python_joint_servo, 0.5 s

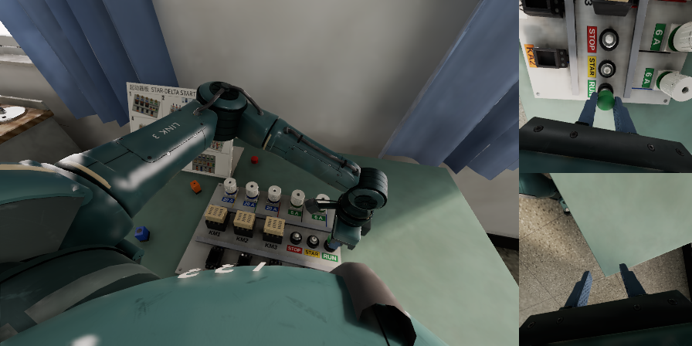R joints 113 102 -113 121 -94 91 -69, 300 -449 170, 0 1 -100, 100 0 0, 50. L joints 86 4 -108 93 85 -71 2, 381 -54 67, 1 -1 -100, 100 4 1, 28. Torso joints 421. Base. Head 25 47. Camera 101 34 549, 62 29 -73, 42 -91 0
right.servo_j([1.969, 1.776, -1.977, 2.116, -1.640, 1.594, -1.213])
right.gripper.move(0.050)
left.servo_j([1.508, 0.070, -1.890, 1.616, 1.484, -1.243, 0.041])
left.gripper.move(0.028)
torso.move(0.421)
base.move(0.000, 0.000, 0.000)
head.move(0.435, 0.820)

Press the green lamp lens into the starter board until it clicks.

left.servo_j([1.464, 0.057, -1.915, 1.579, 1.449, -1.216, 0.034])
left.gripper.move(0.001)
